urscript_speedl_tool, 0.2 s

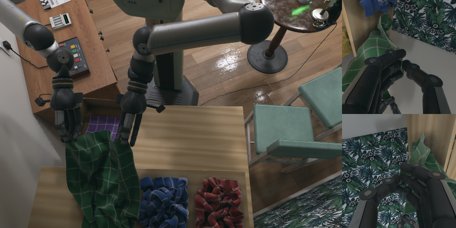R -331 686 206, 8 40 -91, 7 91 41, 0, tips 0 -5 145, 23 11 145, 0 8 149, -23 -4 144. L -156 689 198, -24 41 -88, 10 -89 -44, 0, tips 0 14 146, 23 3 145, 0 -1 147, -23 3 145. Base. Camera 2008, -2 93 38, 100 3 0

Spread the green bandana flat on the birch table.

speedl(in_tool([0.022, -0.091, -0.092, 0.26, -0.03, -0.09]), a=5) # right
rq_move(255) # right
set_thumb([0.000, 0.000, 0.000]) # right
set_index([0.000, 0.000, 0.000]) # right
set_middle([0.000, 0.000, 0.000]) # right
set_ring([0.000, 0.000, 0.000]) # right
speedl(in_tool([-0.020, 0.090, -0.086, -0.22, -0.14, 0.19]), a=5) # left
rq_move(254) # left
set_thumb([0.000, 0.000, 0.000]) # left
set_index([0.000, 0.000, 0.000]) # left
set_middle([0.000, 0.000, 0.000]) # left
set_ring([0.000, 0.000, 0.000]) # left
set_base([0.000, 0.000, 0.00])
